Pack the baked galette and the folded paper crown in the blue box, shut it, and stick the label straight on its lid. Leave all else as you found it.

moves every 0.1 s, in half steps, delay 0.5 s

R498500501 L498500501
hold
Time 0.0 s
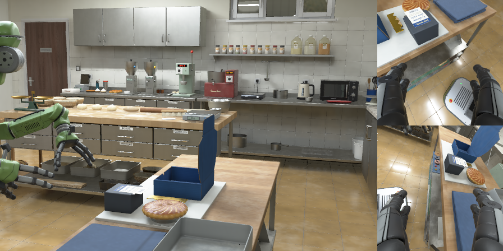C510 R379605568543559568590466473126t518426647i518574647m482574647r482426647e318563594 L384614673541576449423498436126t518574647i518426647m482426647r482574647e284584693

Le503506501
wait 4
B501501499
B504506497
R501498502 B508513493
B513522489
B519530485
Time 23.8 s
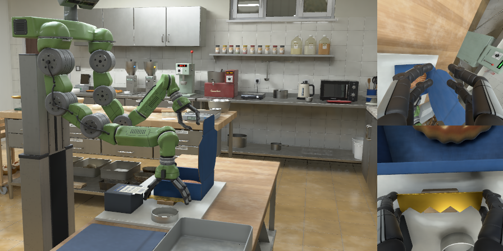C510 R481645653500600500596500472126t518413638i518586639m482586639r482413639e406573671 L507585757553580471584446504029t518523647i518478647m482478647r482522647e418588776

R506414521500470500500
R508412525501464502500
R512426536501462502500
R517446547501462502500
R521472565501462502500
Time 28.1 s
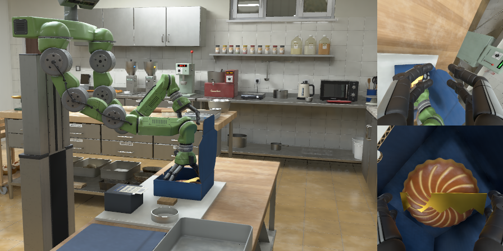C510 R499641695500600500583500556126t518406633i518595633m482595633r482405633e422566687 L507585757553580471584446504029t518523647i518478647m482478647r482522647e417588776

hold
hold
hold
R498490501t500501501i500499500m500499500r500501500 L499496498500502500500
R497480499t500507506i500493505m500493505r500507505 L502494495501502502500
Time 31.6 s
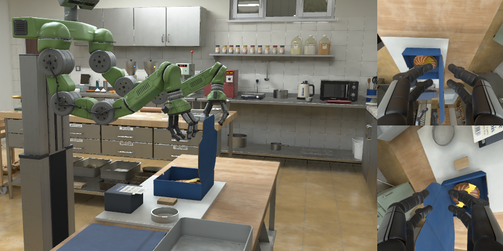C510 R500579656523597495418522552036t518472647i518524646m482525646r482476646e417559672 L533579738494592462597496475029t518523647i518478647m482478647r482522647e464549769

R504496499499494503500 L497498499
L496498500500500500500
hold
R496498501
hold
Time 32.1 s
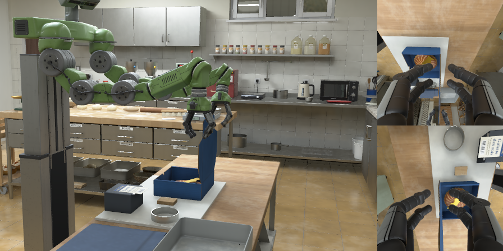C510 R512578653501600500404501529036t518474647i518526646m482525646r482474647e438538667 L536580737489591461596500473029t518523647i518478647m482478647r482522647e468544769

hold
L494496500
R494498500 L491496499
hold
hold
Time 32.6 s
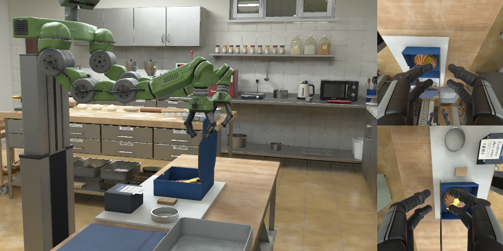C510 R513577653500600499404501527036t518474647i518526646m482525646r482474647e439536667 L537580737489591461596500473029t518523647i518478647m482478647r482522647e469543769

hold
hold
hold
R496506501t500501500m500499500r500501500 L495508498t500498500i500502500m500502500r500498500
R494514502t500505500i500496500m500496500r500505500 L495518493t500497499i500504499m500504499r500496499
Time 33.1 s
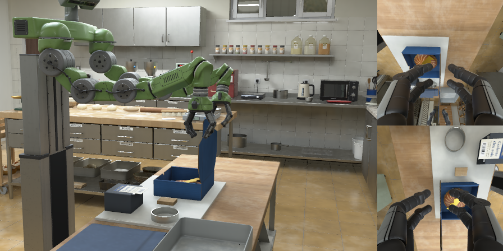C510 R513577653500600499404501527036t518474647i518526646m482525646r482474647e439536667 L536579737489591461596500473029t518523647i518478647m482478647r482522647e468543769

R494524502501500502500 L493532488t500489497i500515495m500515495r500485495e495502493
R494530500t500505500i500496500m500496500r500505500e504498499 L493542481t500498499i500503499m500503499r500497499e494508491
R494532500502500499500t500505500i500496500m500496500r500505500e499514498 L489548478t500492497i500511496m500511496r500489496e499508492
R494538500t500505500i500496500m500496500r500505500e499518498 L489548478t500503501i500495502m500495502r500505502e494522490
R496530501t500505500i500496500m500496500r500505500e502520499 L490540480t500502502e498510494
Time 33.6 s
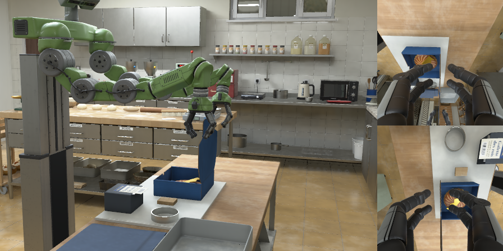C510 R513578653500600499404501527035t518475647i518526646m482525646r482475647e439537667 L536581737489591461596500473027t518522647i518478647m482478647r482522647e468544769

R496528501t500505500i500496500m500496500r500505500e502518499 L489540483500500500500
R496520501t500505500i500496500m500496500r500505500e502514499 L493528488e500502494
R494516500t500505500i500496500m500496500r500505500 L493518492
R496504500500500500500t500505500i500496500m500496500r500505500 L494504496
R496500500t500505500i500496500m500496500r500505500
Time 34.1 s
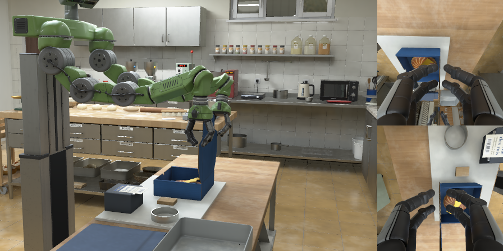C510 R513587654500600500404500527020t518483647i518520646m482519646r482482647e438540667 L535592732489591461596500473013t518515645i518487645m482487645r482513645e466547767

Rt500505500i500496500m500496500r500505500 L496498500
Rt500504500i500496500m500496500r500506500
Ri500496500m500495500
Rt500500499i500496500m500501500 Lm500508501r500492501
Rt500511494i500486493m500485493r500515492 Lm500516494r500484494
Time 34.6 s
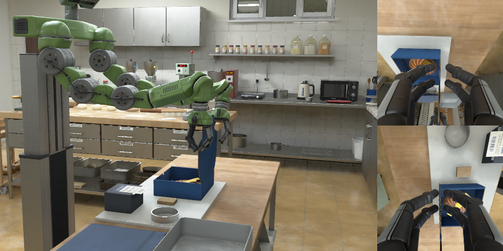C510 R513591654500600500404500527007t518491647i518514646m482513646r482489647e438543668 L535598730489591461596500472020t518518647i518482646m482482646r482518646e465549765

Rt500522487i500472483m500471482r500530480 Lm500516494r500484494
Rt500529481i500462473m500461472r500539469 Lm500515493r500485493
Rm500462473r500538471 Lm500515492r500485492
Rt500527482r500537472
hold
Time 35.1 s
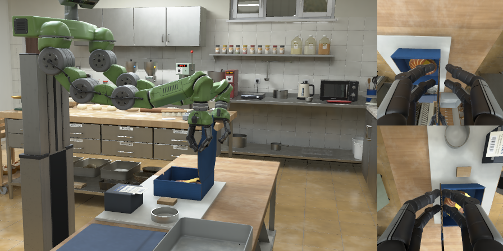C510 R513591654500600500404500527000t518494647i518510647m482511647r482494647e438543667 L535598730489591461596500473020t518518647i518482646m482485647r482515647e465549765

hold
hold
hold
R493496503500504500500 L492496501499496498500
R490496502499510498500 L488496503499490498500
R484498504500518496500 L480498504499482496500
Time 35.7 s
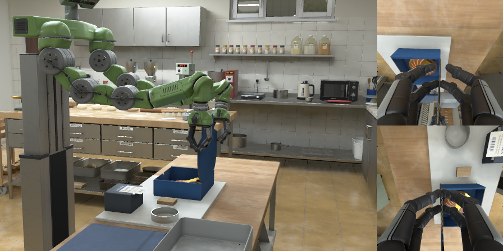C510 R513591654500600500404500527000t518497645i518509646m482509645r482496646e438543668 L535598729489591461596500473020t518518647i518482646m482492644r482506643e465549765

R481498505500524494500 L474498504499476496500
R475498508500530494500 L465498505498470494500
R474496510500536494500 L463498504497466493500
R474500510502538493500 L462502502495464493500
R476500510502538493500 L462502498494462496500
R477502511502538493500 L464504495494462496500
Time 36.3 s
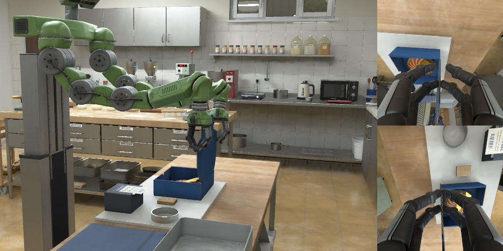C510 R512591654501600500406501534000t518497645i518509645m482509645r482496646e436545668 L533598730493591460598499479020t518518647i518482646m482492643r482506643e462554766

R479502513502540493500 L465504492493464494500
R480502514503540490500 L464506491493464494500
R480502514503538490500 L463506489493464494500
R479502517503538492500 L465506488493462494500
R481502516505538491500 L466506485493464494500
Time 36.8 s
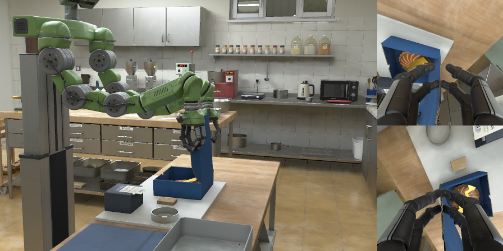C510 R507591656507600498420507560000t518496646i518509645m482509645r482497646e429551670 L526598731511590458599493510020t518518647i518482646m482493643r482507643e447568768

R481504518505538491500 L468506485491464495500
R484504519505538491500 L470508484491464495500
R484504519504538490500 L472508483491462495500
R484504519506536489500 L471510481491464495500
R485504521507536491500 L473510481489464494500
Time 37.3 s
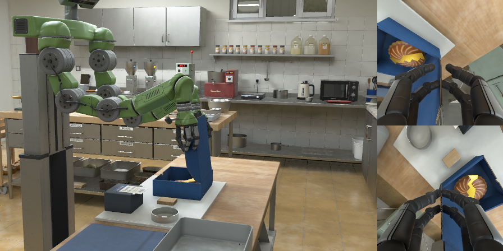C510 R502592658513599496443511581000t519496645i518509645m482508645r482496646e421556672 L519600731528587459591490540020t518518647i518482646m482494643r482508643e431579769

R487504522507536491500 L475508480489464494500
R489506521508536488500 L477508479489464494500
R489506521508536488500 L479508478489464494500
R489506521509536490500 L480508478487464494500
R491506521508534488500t500526483i500463474m500464475r500538471 L482508477487464494500
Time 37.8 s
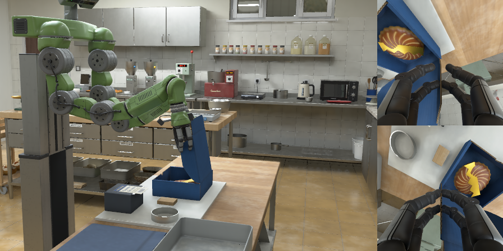C510 R498594662520598494478511597000t519497645i518509645m482508645r482496646e414561675 L511602727546582466570490571020t518518647i518482646m482494643r482508643e416585769

R488508520507532486500 L481510479486468493500
R484512519506528483500e465534510 L481514484487472490500e484502504
R478518520502520478500e476526505 L479522489487478484500e460514518
R471524520500512472500 L476528494489486477500
R464532518495504465500 L475536501490496470500
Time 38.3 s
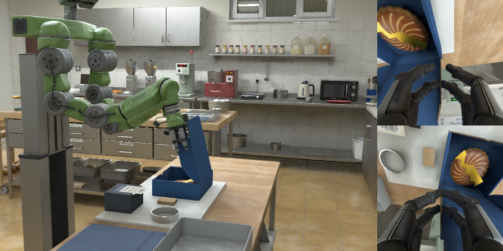C510 R495595666525596492512505599000t519497645i518509645m482508645r482495646e408564677 L506604723559577476543495590020t518518647i518482646m482494643r482508643e406588769

R459540516490498463500 L475542508492502464500
R460546514487494462500 L477548511493504462500
R464546512485494463500 L480548510493504462500
R470544510487494467500 L483546507494504464500
R476540510489496472500 L488540503496506469500
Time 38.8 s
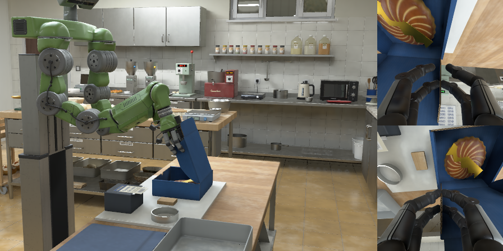C510 R491598670538592489534498594000t519497645i518509645m482508645r482495646e397571680 L501607720572567482521503598020t518518647i518482646m482494643r482507643e396590773

R483530507491496478500 L492530501497504477500
R491522504494496485500 L496520501497504486500
R495512504 L498512501
R500506504499498496500
L500502500502500499500
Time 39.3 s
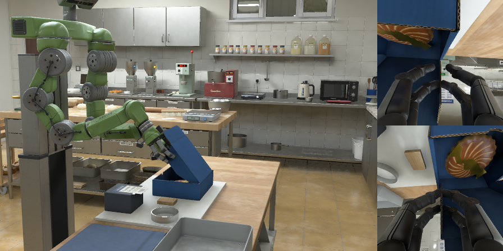C510 R482607672564575481531497595000t519497645i518509645m482508645r482496646e369583681 L496617722589540477524503597020t518518647i518482646m482494643r482507643e381592785

hold
hold
Rt500520489i500470482m500471483r500530480
R499500503t500507496i500489495m500489495r500512494
Rt500499500i500500501m500501500r500499500
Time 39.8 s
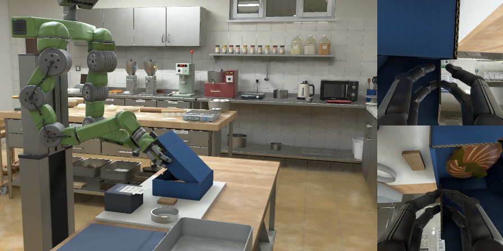C510 R480611673572567480529498596000t519496645i518509645m482508645r482496646e360585680 L495622723592529474527502596020t518518647i518482646m482494643r482507643e379592788

R497498503t500499500i500501500
R491494506t500499500i500502500m500502500r500499500
R483488507t500499499i500502499r500499499
R469478508497500499500t500495499i500506500m500506500r500495499
R458466512496498501500t500487499i500512500m500512500r500487498
R448456516491492504500t500480499i500517501m500517501r500480499
R443448520483486507500t500482500i500516501m500516501r500483500
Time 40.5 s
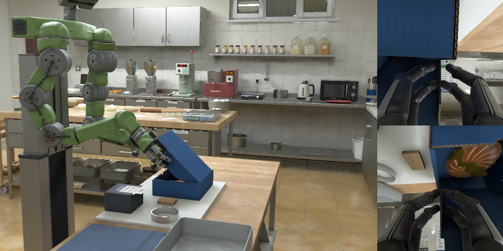C510 R480611673572566480529498596001t519493647i518510646m482509646r482492647e359585680 L495622723592529474527502596020t518518647i518482646m482494643r482507643e379592788

R444446522474476510500t500491501i500509501m500509501r500490501
R447444523469470514500i500503500
R454444525464464517500m500501500e495492487 Le500498500
R463446527460460518500t500501500
R483450533458458519500
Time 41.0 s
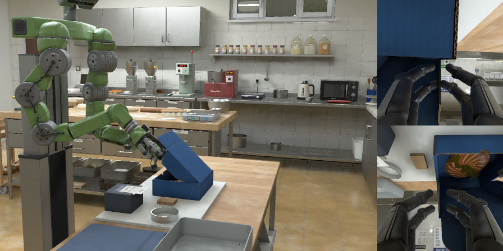C510 R470603676572566479525503597032t519476646i518524646m482523646r482477646e353583679 L495622723592529474527502596020t518518647i518482646m482494643r482507643e379592788

R501456534458456519500
R526462539460456518500
R546464540460456518500
R557466542462456517500
R562470542462456517500
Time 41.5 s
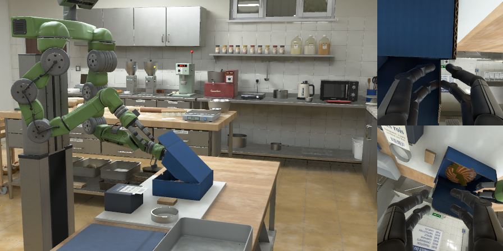C510 R458589683569569480494533594042t519471647i518529646m482529647r482471647e348580676 L495622723592529474526501596020t518518647i518482646m482494643r482507643e379592788

R562476538464456517500
R562482531464456517500
R554494517469460514500
R547500509474464510500
R535506501481474507500
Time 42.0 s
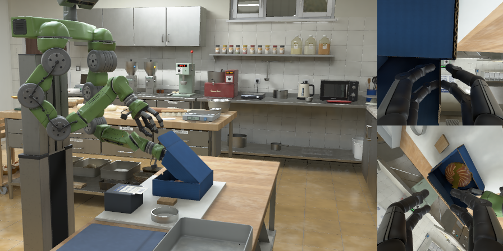C510 R468580693565573481454558567042t519471647i518529646m482529647r482471647e366578681 L495622723592529474526501596020t518518647i518482646m482494643r482507643e379592788

R522508496487484505500
R507506495494492502500
R496504500
R488504503
R484508502
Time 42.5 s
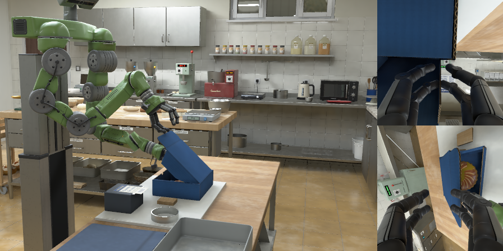C510 R482577699562577482429564528042t519471647i518529646m482529647r482471647e384574688 L495622723592529474526501596020t518518647i518482646m482494643r482507643e379591788

R480512504
R478518504
R480520504
R482524503 L501498497
R484526502
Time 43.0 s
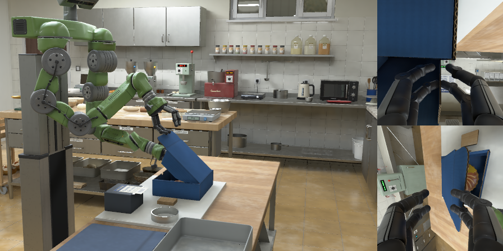C510 R483579699561577482426564522042t519471647i518529646m482529647r482471647e385574688 L495622723592529474526501596020t518518647i518482646m482494643r482507643e379591788

R486528503i500502501m500503500
R490528502i500503501
R492530501i500504501m500504501
R496532501i500504501m500505501
R500532500i500504501
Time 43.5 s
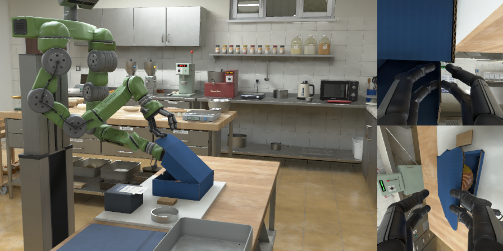C510 R479584700561577482426564522040t519471647i518527646m482527646r482471647e380576687 L495623723592530474527501596020t518518647i518482646m482494643r482507643e379592788

R504530499i500504501m500505501
R506530498i500504501
R507528497i500504501m500505501
R511526496i500504501
R513524495
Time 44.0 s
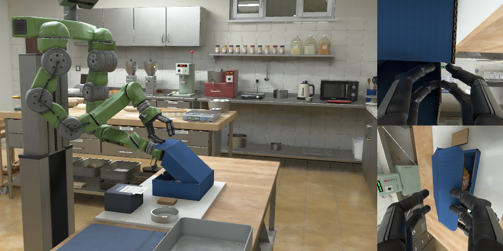C510 R477590701561577482426564522041t519471647i518527646m482527646r482471647e377578685 L495622723592530474527501596020t518518647i518482646m482493643r482507643e379592787

R514522497i500504501
R514520497
R514516497
R509510496m500498500
R505506496
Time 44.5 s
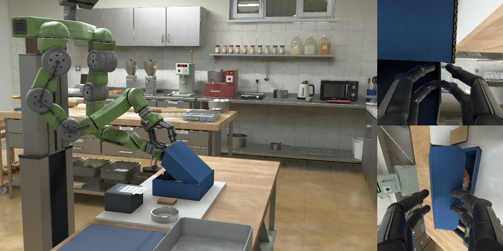C510 R479597700561577482426564522042t519471647i518529646m482529646r482471647e376580685 L495622723592530474527501596020t518518647i518482646m482493643r482507643e379592787

Rm500497499
R501502497
hold
Ri500502501
Ri500501501 Lm500510495r500488495
